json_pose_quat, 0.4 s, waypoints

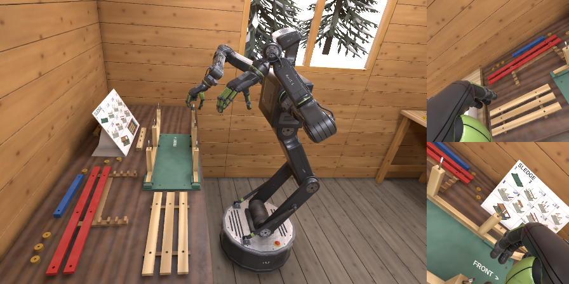R 476 -83 292, 0 0 -100, 100 2 0, 32, tips 15 23 125, 23 70 125, 6 70 125, -10 40 66, -21 39 60. L 360 401 488, 1 0 -100, -99 -17 -1, 96, tips 15 12 123, 21 -106 124, 4 -106 125, -13 -107 122, -28 -104 102. Base. Camera 555 1282 831, -13 -87 -48, -99 10 7
{"right": {"position": [0.476, -0.083, 0.292], "rotation": [0.001, -0.700, -0.714, 0.001], "gripper": 0.032, "thumb": [0.015, 0.023, 0.125], "index": [0.023, 0.070, 0.125], "middle": [0.006, 0.070, 0.125], "ring": [-0.010, 0.040, 0.066], "little": [-0.021, 0.039, 0.060]}, "left": {"position": [0.360, 0.401, 0.488], "rotation": [0.003, -0.765, 0.644, -0.004], "gripper": 0.096, "thumb": [0.015, 0.012, 0.123], "index": [0.021, -0.106, 0.124], "middle": [0.004, -0.106, 0.125], "ring": [-0.013, -0.107, 0.122], "little": [-0.028, -0.104, 0.102]}, "base": [0.000, 0.000, 0.000]}

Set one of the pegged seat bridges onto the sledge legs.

{"right": {"position": [0.472, -0.087, 0.294], "index": [0.023, 0.070, 0.126], "middle": [0.006, 0.071, 0.126], "ring": [-0.010, 0.040, 0.065]}, "left": {"position": [0.356, 0.396, 0.491], "rotation": [0.005, -0.762, 0.648, -0.002]}, "base": [0.012, 0.010, 0.000]}
